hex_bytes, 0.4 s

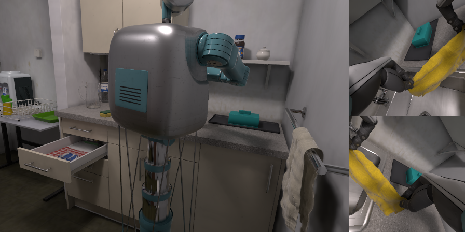R 188 245 1318, 3 100 2, 77 -3 64, 0, tips 14 34 125, 21 48 125, 3 48 126. L 76 245 1486, 3 100 2, -88 3 -47, 0, tips 14 -41 125, 21 -46 124, 4 -49 126. Base. Camera 706, 1 25 97, 100 -5 0

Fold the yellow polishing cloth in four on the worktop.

800800800800800800FFF800800800800800800800800800800800800800800800FFF800800800800800800800800800800800800
